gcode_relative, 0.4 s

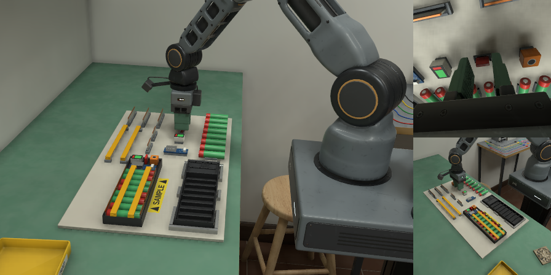R 461 -253 38, 0 0 -100, 4 -100 0, 29. Base. Camera 291 849 559, 8 -89 -45, -99 -11 5

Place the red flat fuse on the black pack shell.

G91 G1 X0.0 Y-0.1 Z-8.5
